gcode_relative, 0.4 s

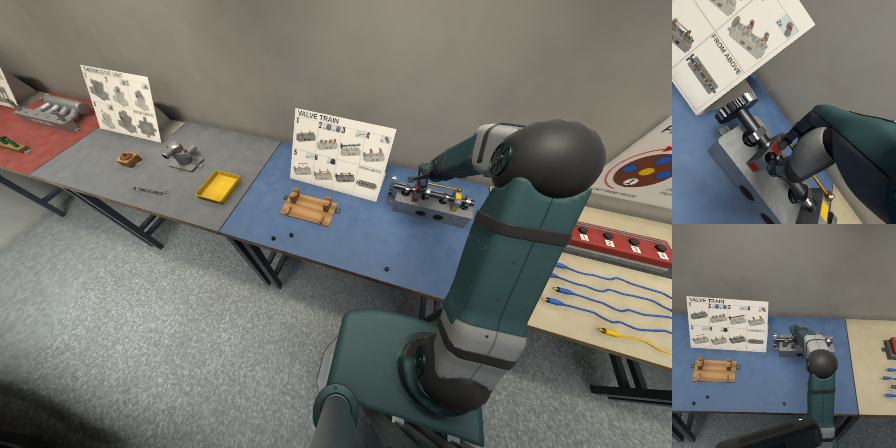R 644 35 148, 1 -8 -100, 99 15 0, 11, tips 15 28 125, 15 65 126, 6 44 75. Base. Camera 7 191 780, 52 14 -84, 26 -97 0

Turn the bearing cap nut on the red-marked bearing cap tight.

G91 G1 X-0.1 Y1.0 Z-10.3 A-0.3 B-0.6 C0.5 S11.2
